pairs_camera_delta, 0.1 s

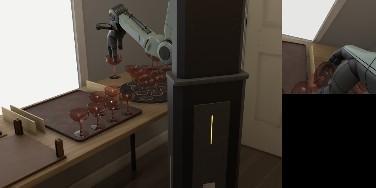R -136 -187 1817, 3 94 35, -19 -34 92, 76, tips 20 8 149, 31 103 150, 8 102 150, -13 51 68. Camera 1509, -3 -94 -35

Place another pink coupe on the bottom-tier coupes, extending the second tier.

position x=+31 y=-18 z=+39 rotation rx=+0.4 ry=-0.6 rz=+0.0 grip=-15 thumb thumb_x=+0 thumb_y=+13 thumb_z=+0 index index_x=-1 index_y=-6 index_z=+0 middle middle_x=+0 middle_y=-7 middle_z=-1 ring ring_x=+0 ring_y=+0 ring_z=+0
